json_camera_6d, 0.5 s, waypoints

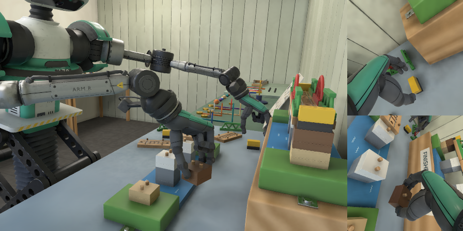R 50 113 554, 23 97 -1, 71 -15 69, 45, tips 15 16 124, 24 76 125, 7 76 125, -10 42 57, -22 42 51. L 295 58 922, -2 97 24, -97 -7 22, 59, tips 15 -10 124, 24 -84 126, 6 -84 125, -9 -40 66, -21 -39 60. Base. Camera 331, 2 -97 -23
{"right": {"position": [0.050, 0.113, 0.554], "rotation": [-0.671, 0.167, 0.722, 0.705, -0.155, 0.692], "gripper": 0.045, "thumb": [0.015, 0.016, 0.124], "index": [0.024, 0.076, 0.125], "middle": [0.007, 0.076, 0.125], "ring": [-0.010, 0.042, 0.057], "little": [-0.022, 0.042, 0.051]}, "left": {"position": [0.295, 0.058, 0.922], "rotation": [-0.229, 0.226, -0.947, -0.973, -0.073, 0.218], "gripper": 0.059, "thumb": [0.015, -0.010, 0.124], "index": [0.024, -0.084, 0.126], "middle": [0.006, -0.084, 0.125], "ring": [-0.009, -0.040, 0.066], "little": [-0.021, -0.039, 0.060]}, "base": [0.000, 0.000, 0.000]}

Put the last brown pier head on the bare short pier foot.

{"right": {"position": [0.015, 0.096, 0.541], "rotation": [-0.375, 0.121, 0.919, 0.919, -0.078, 0.386], "gripper": 0.030, "thumb": [0.016, 0.030, 0.122], "index": [0.023, 0.069, 0.124], "middle": [0.006, 0.070, 0.124], "ring": [-0.011, 0.042, 0.057], "little": [-0.021, 0.041, 0.052]}, "left": {"position": [0.295, 0.064, 0.925], "rotation": [-0.228, 0.229, -0.946, -0.973, -0.069, 0.218], "gripper": 0.059, "thumb": [0.015, -0.010, 0.124], "index": [0.024, -0.084, 0.126], "middle": [0.006, -0.084, 0.125], "ring": [-0.010, -0.040, 0.066], "little": [-0.021, -0.039, 0.060]}, "base": [0.000, 0.000, 0.000]}
